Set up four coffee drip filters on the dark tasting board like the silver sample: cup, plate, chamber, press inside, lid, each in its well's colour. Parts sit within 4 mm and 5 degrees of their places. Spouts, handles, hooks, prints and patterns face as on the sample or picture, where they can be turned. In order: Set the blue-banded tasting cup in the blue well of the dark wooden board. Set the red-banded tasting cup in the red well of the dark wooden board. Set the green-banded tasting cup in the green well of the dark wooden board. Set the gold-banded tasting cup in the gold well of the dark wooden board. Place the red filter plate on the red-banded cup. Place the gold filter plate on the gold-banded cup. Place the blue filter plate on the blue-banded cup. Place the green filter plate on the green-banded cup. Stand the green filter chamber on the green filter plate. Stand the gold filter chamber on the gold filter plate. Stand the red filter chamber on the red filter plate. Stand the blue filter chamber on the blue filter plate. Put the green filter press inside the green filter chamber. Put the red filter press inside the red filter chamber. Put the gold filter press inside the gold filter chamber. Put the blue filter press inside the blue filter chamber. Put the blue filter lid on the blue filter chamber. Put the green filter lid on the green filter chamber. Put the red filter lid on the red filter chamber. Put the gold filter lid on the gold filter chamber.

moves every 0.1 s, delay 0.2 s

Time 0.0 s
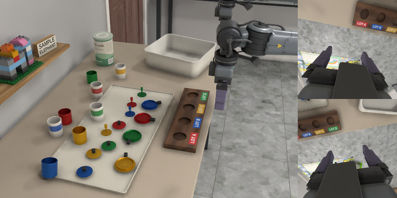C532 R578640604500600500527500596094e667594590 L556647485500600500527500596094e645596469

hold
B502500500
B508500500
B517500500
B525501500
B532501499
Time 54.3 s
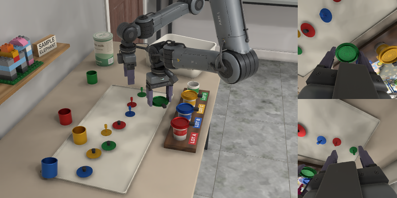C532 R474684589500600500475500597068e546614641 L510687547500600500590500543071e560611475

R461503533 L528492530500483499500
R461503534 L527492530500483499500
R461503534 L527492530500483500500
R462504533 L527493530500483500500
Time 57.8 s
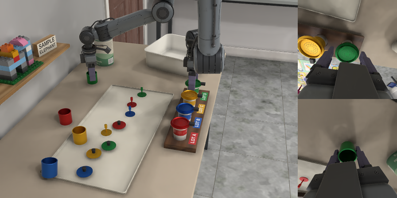C532 R428703629500600500475500597053e513618628 L547690588501600500525500597083e546618502

R524477491500498500500 L477478484500500500490
R536481487500497500500 L467486476
R543486485500497500500 L459495472499500500494
R547489484500497500500 L456501470
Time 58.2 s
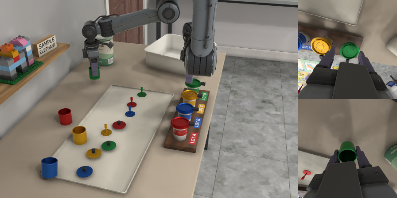C532 R433694627500600500474500596053e522619627 L542680585500600501525499597073e539618497

R547491484500498499500 L455504471
R547493484500498499500 L455505471
R546493483499497500500 L454504471
R547493484499497500500 L455504470
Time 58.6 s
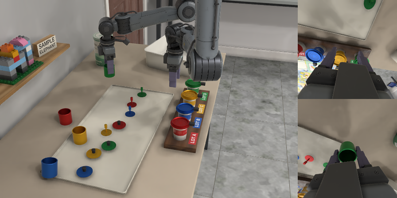C532 R453689621500600501470499595053e542617628 L523679572501600500525500597067e542617486

R547493484500497500500 L455504470500501501500
R546492484500497500500 L455504471
R546492485500497499500 L454504471
R546492484500497499500 L454504470
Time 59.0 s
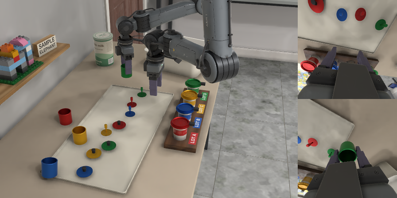C532 R474686613499600500465500594053e560610636 L503681558501600500526500597067e552616485

R545492483500497500500 L454504470
R545493483500497500500 L455504470
R545493484499497500500 L455504471
R540493485499497500500 L459503474
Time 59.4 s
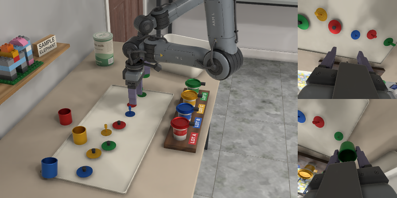C532 R495682606500600500461499592053e567601655 L483683545501600500526500597067e555617493

R535494486 L465502477
R532494487500498499500 L468502479
R530494487500497499500 L471502480
R528495489 L474502482500501500500
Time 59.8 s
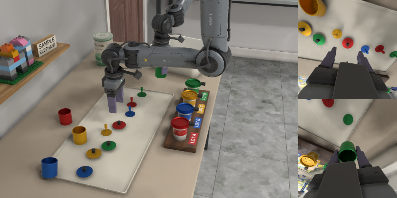C532 R513679600499600500458500591053e551597676 L465685533500600500526500597067e548618501

R527496489500498500500 L474502483
R528495488 L474502483
R528495489500498499500 L473502482
R529495489500498499500 L474503482
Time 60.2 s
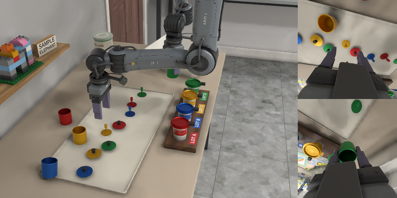C532 R526677595499600500455500589053e526600679 L453686525501600500527499596067e540619505

R530496489500498499500e459510470 L474504482
R530499489500497500500e469510468 L472506481
R528501490e485511470 L474508483
R519504492500498499500e499508482 L484509489
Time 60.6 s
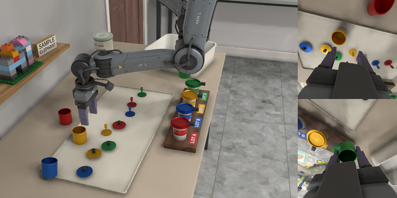C532 R538675591500600500453500588053e503605668 L441687517501600500527500596067e529618506

R510505496e506505494 L493507495
Re504501499
L500501500
hold
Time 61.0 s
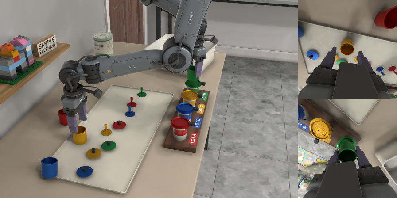C532 R547677588500600501451500587053e500608659 L433691511501600500527500596067e521617507

hold
R501500500
hold
hold
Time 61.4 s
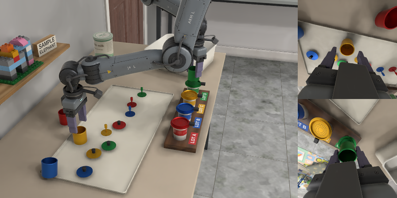C532 R547677588500600500451500587053e501608660 L433691511500600500527500596067e521617506

R500503500 L500506500
R500506500 L500513500
R501508499 L500517500
R501508499 L500518500e495498505
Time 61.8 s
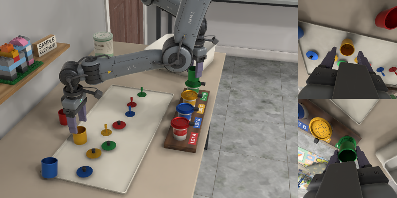C532 R547677588500600500451500587053e502608660 L433692511500600500527500596067e521617507

R500507500 L500515500
R500505501 L500511501500500500477
R500504500 L500508500
R500503499500500500511 L499505499
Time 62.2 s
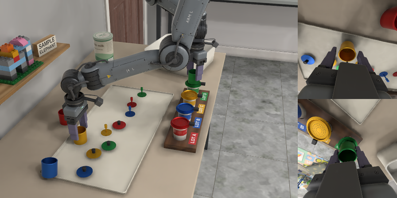C532 R547681588500600500451500587053e507609662 L433699511501600500527500596067e519616508

hold
L500501500
hold
hold
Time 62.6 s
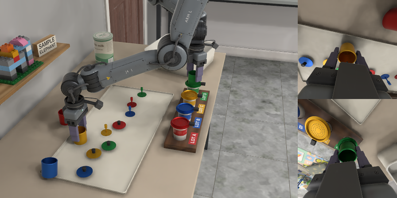C532 R547682588500600500451500587053e508609663 L433702511500600500527500596053e518616508

hold
R500485499
R498471499499500501500
R485471496499499502500
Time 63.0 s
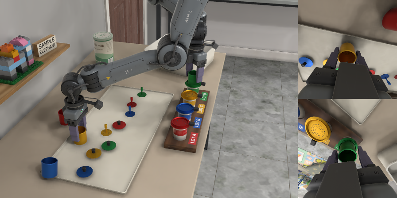C532 R547681588500600501451500587064e508609663 L433702511500600500527500596052e518616508

R472478493499498503503 L500499500
R462488489498498503500 L501493501
R452499485497498504504 L503484501
R450505485497497505500 L511477505
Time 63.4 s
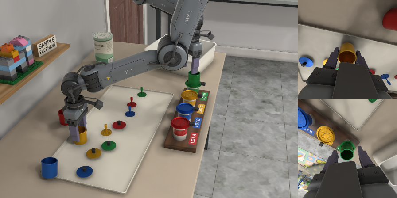C532 R539670585497600498449500586064e492607656 L433701511501600500527500596052e518616508

R449507484497497505500 L522474511
R448509484497497505500 L534477516
R448509485497497506500 L543483519
R447509485496497506500 L546488522
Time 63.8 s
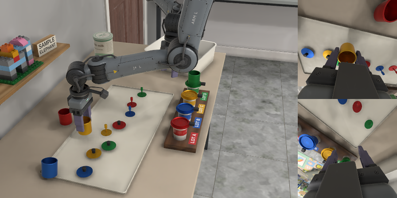C532 R516672578491599493446500584068e505606666 L440691515500600500527500596052e526618507

R446509484496497506500 L546491522
R447509485497497506500 L547492522500500500500
R446508485497497506500 L547493522
R447509485496497505500 L546493522
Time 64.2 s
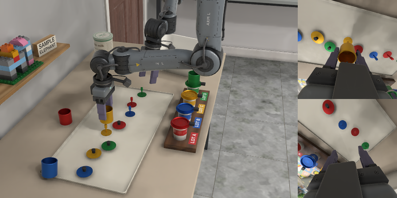C532 R493676571483598488442500581068e526610664 L460686524500600500527500596052e545619504

R448509485496497505500 L546492522
R449508484496497505500 L547492522
R447507484496497505500 L546493522
R448507484496497505500 L545493522
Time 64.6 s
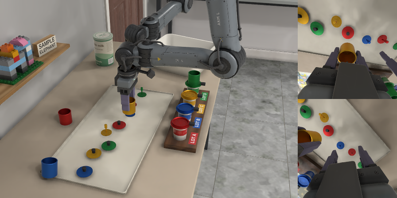C532 R470679565476595482438500579068e535615650 L481682534500600500527500596052e559616494

R448507484496497505500 L545492522
R449507485496497505500 L545492522
R448507485496497505500 L546492523
R448508485496497504500 L546492523
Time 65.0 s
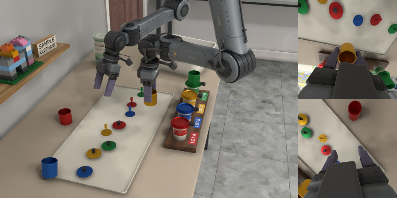C532 R447683557471592475434500576068e529618635 L502679544500600500527500596052e561613480

R450508485496498504500 L545492523
R457508486496498504500 L545492523
R466509488497498503500 L545494523
R479509492498499502500 L540497520
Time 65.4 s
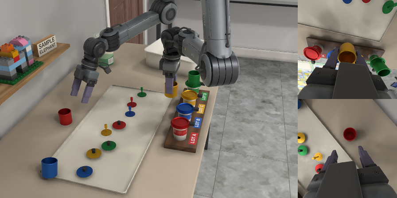C532 R424686550466589468431500573068e514618623 L523676554500600500527500596052e548611470

R489507496499499502500 L532501517
R496504499 L520505512
L510506507
L503504502
